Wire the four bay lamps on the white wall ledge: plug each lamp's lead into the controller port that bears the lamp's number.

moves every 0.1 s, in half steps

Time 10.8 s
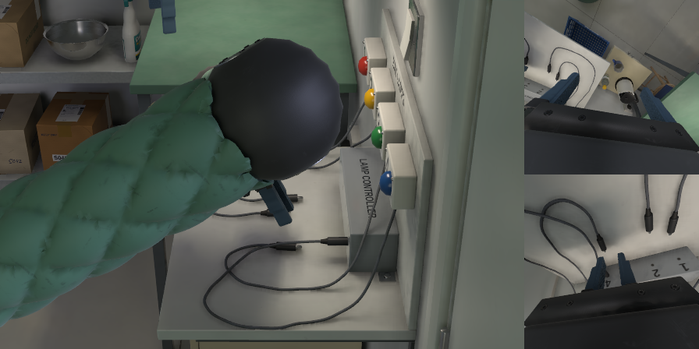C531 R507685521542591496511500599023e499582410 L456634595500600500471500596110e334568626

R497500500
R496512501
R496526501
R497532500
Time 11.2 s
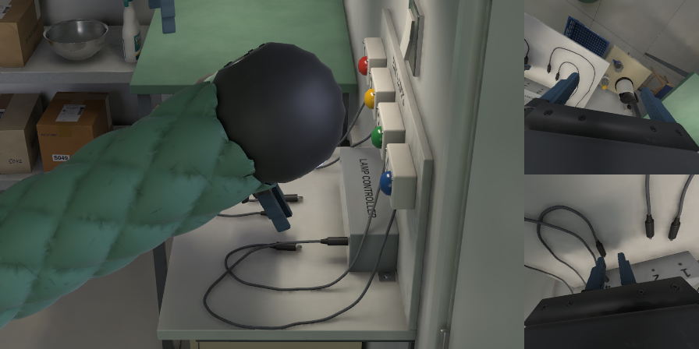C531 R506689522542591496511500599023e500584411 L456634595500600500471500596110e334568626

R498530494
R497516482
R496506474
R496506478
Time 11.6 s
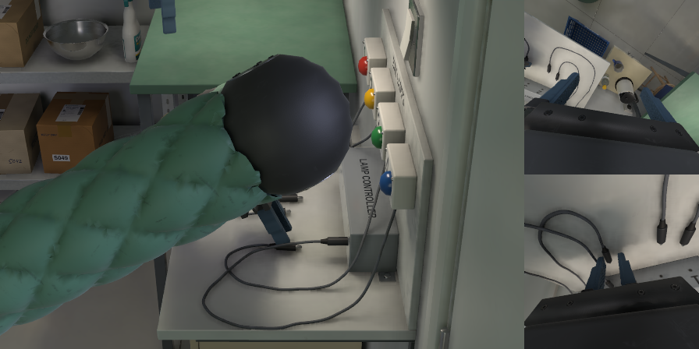C531 R506693519542591496511500599023e501586410 L456634595500600500471500596110e334568626

R496514488
R498514494
R498510497e505510511
R499504498e503506510
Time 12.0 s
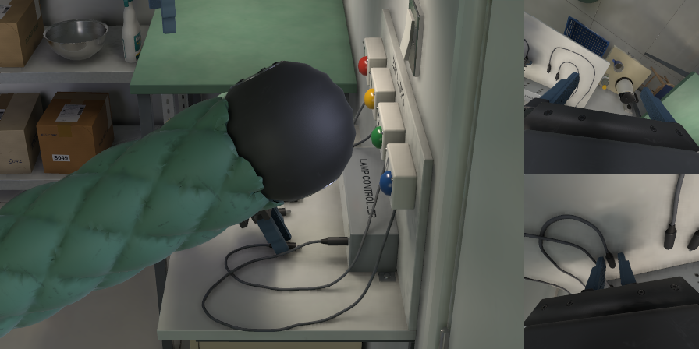C531 R506696518542591496511500599023e502587410 L456634595500600500471500596110e334568626

Re503506508
hold
R499496496500500500477
R499498496
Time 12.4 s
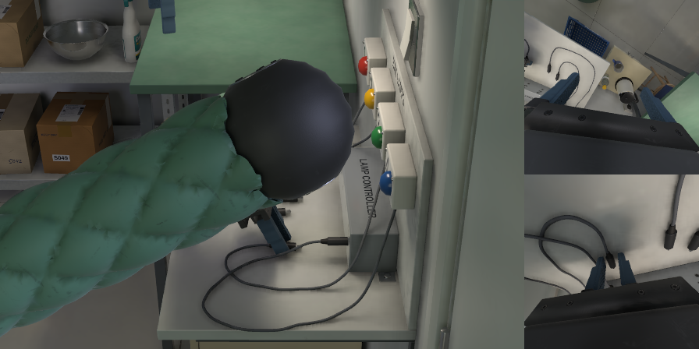C531 R506696518542591496511500599023e501587410 L456634595500600500471500596110e334568626

hold
hold
hold
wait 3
R500478500
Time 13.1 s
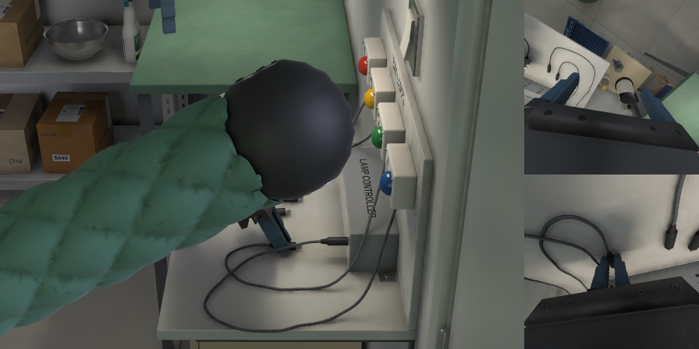C531 R506696518542591496511500599011e502587410 L456634595500600500471500596110e334568626

R504462505500498500500
R517458520500494500500
R532468536500490500500
R545488539500488500500e508518524
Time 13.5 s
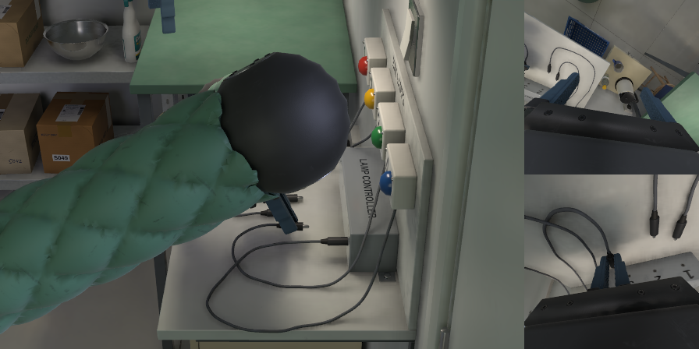C531 R510689522542591497507500600011e501586410 L456634595500600500471500596110e334568626

R554504530502490499500e513524521
R548506515502494499500e513524511
R534500502e509518506
R516496498
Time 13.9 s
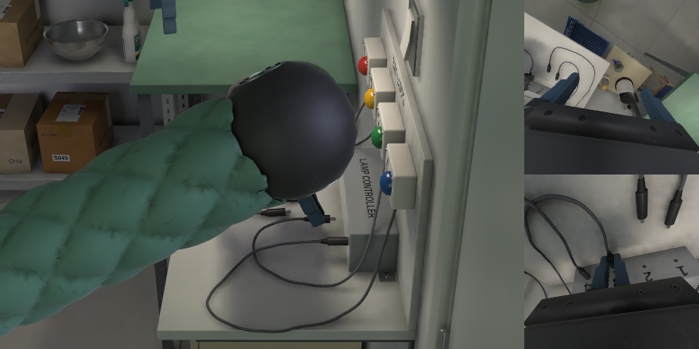C531 R520690527542591499502500600011e502588411 L456634595500600500471500596110e334568626

R503494498
hold
hold
R502498496499500498500
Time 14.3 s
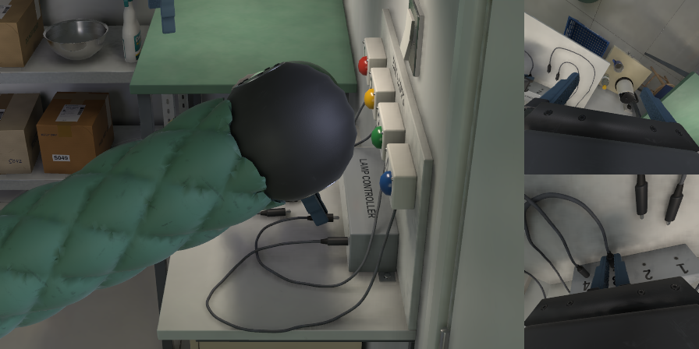C531 R521690527543591499502500600011e502588411 L456634595500600500471500596110e334568626

R506498495499500496500
R509496496
R509496496
R512496496
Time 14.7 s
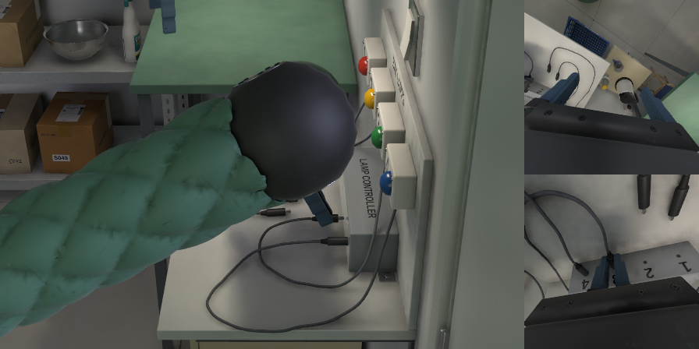C531 R523690527544590499502500600011e502588411 L456634595500600500471500596110e334568626

R515498497
R519498499
R520500497
R519500499
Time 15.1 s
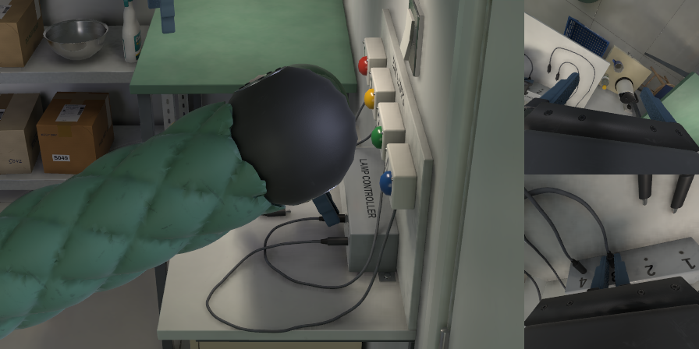C531 R525690526543590499502501600011e503590411 L456634595500600500471500596110e334568626

R513500498
R503500498
R496498498
R493498498
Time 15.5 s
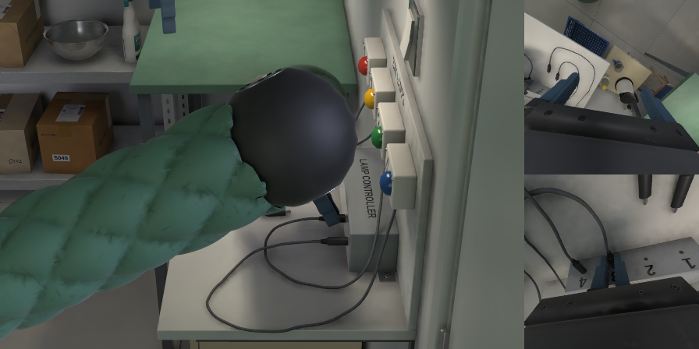C531 R525690526544590499502500600011e503589411 L456634595500600500471500596110e334568626

R493498498
hold
hold
R498496497500500500500
